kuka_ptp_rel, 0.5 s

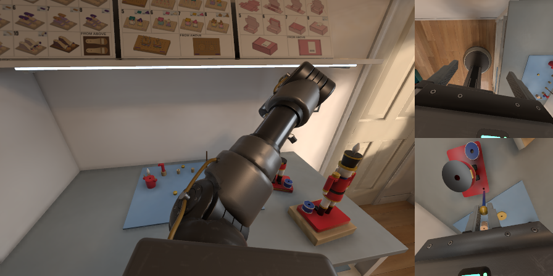R joints 51 140 -113 79 -44 37 47, -185 -759 176, 0 0 -100, 15 99 0, 17. L joints 160 -12 -138 77 -27 79 -163, 456 -24 504, 0 0 -100, 0 -100 0, 110. Torso joints 712. Base. Head -85 28. Camera 58 -92 637, 8 -88 -47, -100 -9 0

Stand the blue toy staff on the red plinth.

R: PTP_REL {A1 1.60, A2 0.49, A3 -1.42, A4 -0.23, A5 0.70, A6 -0.56, A7 -0.78}
R: GRIP(0.0)
L: PTP_REL {A1 -0.06, A2 -0.11, A3 -0.04, A4 -0.16, A5 0.01, A6 0.08, A7 0.00}
